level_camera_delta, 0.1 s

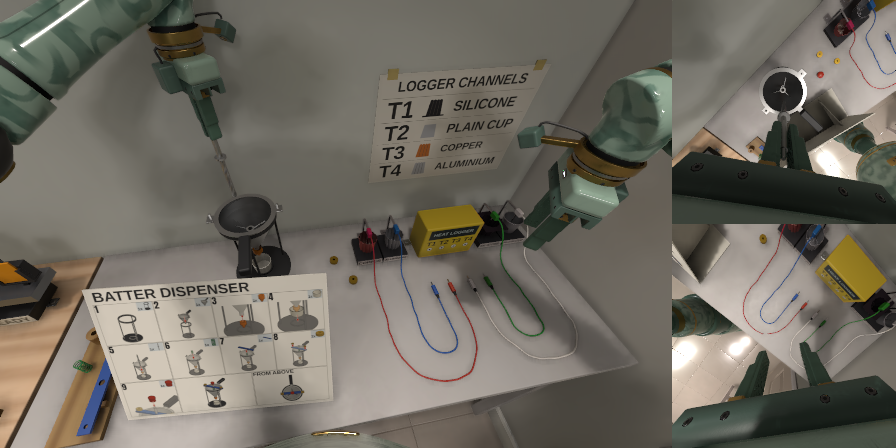R 320 330 292, -8 100 4, 44 0 90, 44. L -221 241 452, 1 100 -1, 70 -2 -72, 9. Base. Head 0 47. Camera 1535, 0 73 68, 100 0 0

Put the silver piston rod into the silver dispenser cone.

R499500500 L505542504500508499498 B500500500
